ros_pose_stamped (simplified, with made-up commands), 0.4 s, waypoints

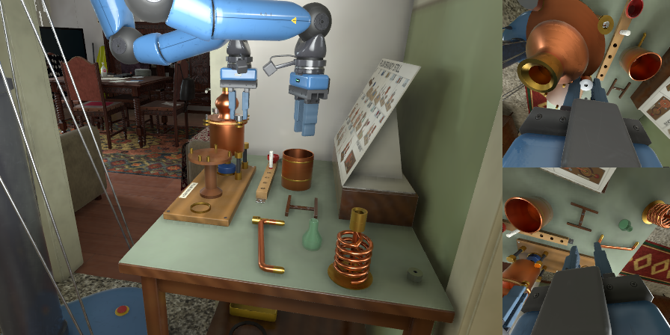R 640 -68 994, 0 -1 -100, 25 -97 1, 30. L 494 102 991, 0 0 -100, 99 -14 0, 24. Base. Camera 473 -802 1176, 6 93 -35, 100 -6 2
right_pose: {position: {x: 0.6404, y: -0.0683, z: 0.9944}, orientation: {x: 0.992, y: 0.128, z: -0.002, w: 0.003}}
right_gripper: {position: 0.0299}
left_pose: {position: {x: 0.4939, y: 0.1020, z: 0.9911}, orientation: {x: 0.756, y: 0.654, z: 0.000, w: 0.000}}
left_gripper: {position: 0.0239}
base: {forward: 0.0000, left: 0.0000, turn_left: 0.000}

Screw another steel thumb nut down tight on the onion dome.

right_pose: {position: {x: 0.6403, y: -0.0682, z: 0.9943}, orientation: {x: 0.992, y: 0.128, z: -0.002, w: 0.003}}
left_pose: {position: {x: 0.4940, y: 0.1021, z: 0.9908}, orientation: {x: 0.956, y: 0.294, z: -0.001, w: 0.000}}
left_gripper: {position: 0.0000}
